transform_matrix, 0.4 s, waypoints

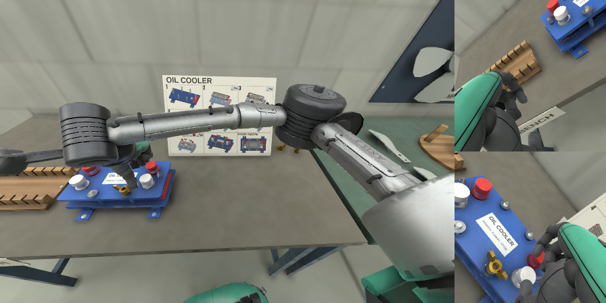R 430 131 981, 0 0 -100, 99 15 0, 21, tips 17 21 107, 17 72 107, 7 43 71, -10 41 62, -22 39 56. L 300 465 978, 0 0 -100, -99 17 0, 27, tips 16 -18 107, 16 -76 108, 7 -43 74, -10 -40 66, -22 -39 60. Base. Head -15 36. Camera 141 -21 1296, 70 -21 -68, -26 -97 4
right matrix: -0.146 0.989 0.001 0.430 0.989 0.146 0.003 0.131 0.002 0.001 -1.000 0.981; gripper: 0.021; thumb: 0.017 0.021 0.107; index: 0.017 0.072 0.107; middle: 0.007 0.043 0.071; ring: -0.010 0.041 0.062; little: -0.022 0.039 0.056
left matrix: -0.170 -0.985 0.002 0.300 -0.985 0.170 -0.005 0.465 0.004 -0.003 -1.000 0.978; gripper: 0.027; thumb: 0.016 -0.018 0.107; index: 0.016 -0.076 0.108; middle: 0.007 -0.043 0.074; ring: -0.010 -0.040 0.066; little: -0.022 -0.039 0.060
base: 0.000 0.000 0.000
head: -0.264 0.629

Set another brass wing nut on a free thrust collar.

right matrix: -0.273 0.962 0.002 0.460 0.962 0.273 -0.001 -0.018 -0.002 0.002 -1.000 0.993; gripper: 0.022; thumb: 0.017 0.022 0.106; middle: 0.007 0.044 0.074; ring: -0.010 0.041 0.066; little: -0.021 0.039 0.059
left matrix: -0.170 -0.985 0.002 0.301 -0.985 0.170 -0.002 0.463 0.002 -0.002 -1.000 0.979; gripper: 0.028; ring: -0.010 -0.040 0.065
